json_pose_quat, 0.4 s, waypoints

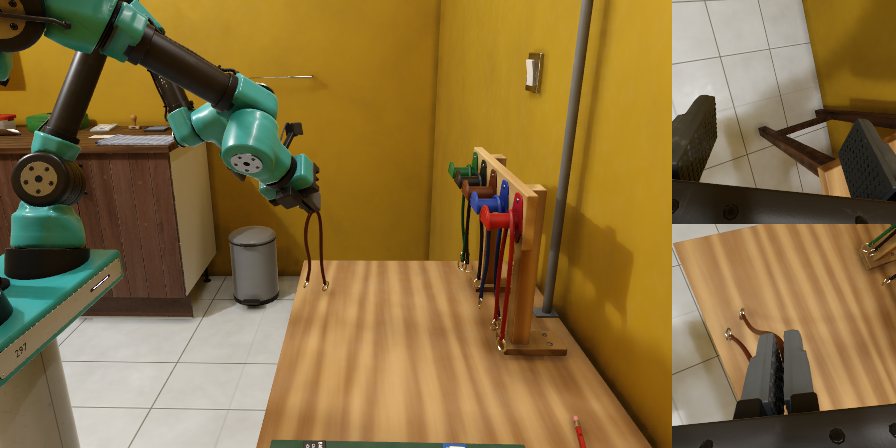R 683 -12 233, 43 59 -68, 90 -22 38, 5. L 481 403 194, 41 48 -78, 90 -34 27, 94. Camera 816 -945 514, -9 94 -33, 100 9 -1
{"right": {"position": [0.683, -0.012, 0.233], "rotation": [0.080, -0.676, -0.620, -0.391], "gripper": 0.005}, "left": {"position": [0.481, 0.403, 0.194], "rotation": [0.070, -0.750, -0.570, -0.328], "gripper": 0.094}}

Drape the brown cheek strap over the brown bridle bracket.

{"right": {"position": [0.692, -0.011, 0.258], "rotation": [0.053, -0.672, -0.615, -0.409], "gripper": 0.000}}
